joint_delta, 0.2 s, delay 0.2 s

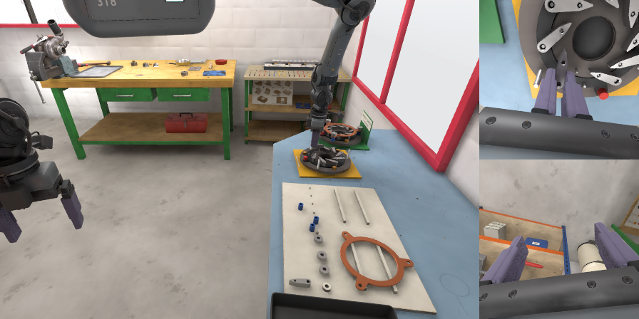R joints 65 56 -95 126 -77 -26 157, 308 -243 259, 0 0 -100, 0 100 0, 94. L joints -8 78 -113 77 30 -1 -29, -123 613 78, 0 0 -100, 83 -55 0, 13. Torso joints 617. Base. Camera 753 -5 613, -82 25 -52, 30 95 -1

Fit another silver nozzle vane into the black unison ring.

L495477505471498502515487 B500500500
